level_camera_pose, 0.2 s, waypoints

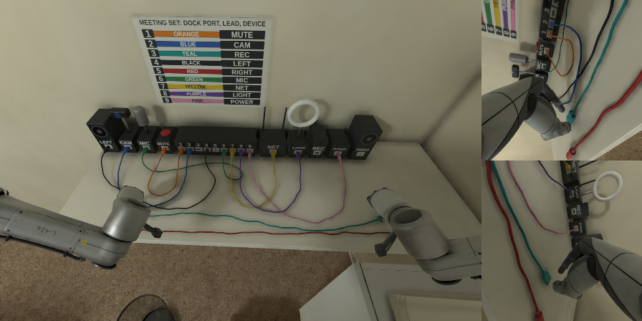R 446 589 330, 62 77 18, -29 0 96, 8, tips 16 33 134, 17 68 136, 7 47 80, -11 43 71. L -369 605 341, -64 77 0, -1 0 -100, 12, tips 15 -30 134, 17 -70 135, 7 -47 81, -11 -43 72. Base. Head 0 47. Camera 633, 0 73 68, 100 0 0
R611647333562577518471500596008t500500500i500500500m500500500r500500500 L408651335436577500499500400012t500500500i500500500m500500500r500500500 B500500500 E500500

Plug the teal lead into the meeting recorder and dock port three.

R611647332561577519471500596008m500499499r500500499 L408648335436577500499500400013i499499501r500500499
